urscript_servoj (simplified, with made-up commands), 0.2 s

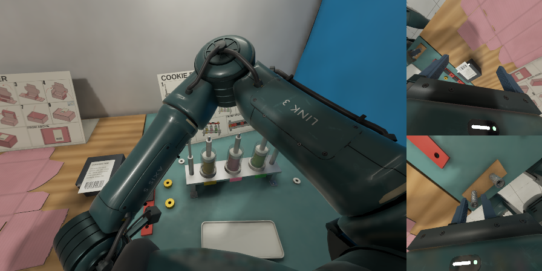R joints 103 -12 -114 113 -87 61 -17, 221 87 58, -1 0 -100, -66 -75 0, 31. L joints 119 63 -99 99 -74 104 -24, 431 340 296, 0 0 -100, 88 48 0, 110. Torso joints 375. Base. Head -19 41. Camera 109 -27 511, 71 -24 -66, -33 -95 0
right: servoj([1.8055, -0.2098, -1.9812, 1.9741, -1.5200, 1.0600, -0.2954])
right: rq_move(183)
left: servoj([2.0815, 1.1065, -1.7360, 1.7300, -1.2945, 1.8220, -0.4264])
left: rq_move(0)
set_torso([0.375])
set_base([0.000, 0.000, 0.0000])
set_head([-0.3315, 0.7209])

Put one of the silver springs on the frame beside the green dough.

right: rq_move(227)
set_base([0.000, 0.000, -0.0001])
set_head([-0.3343, 0.7212])
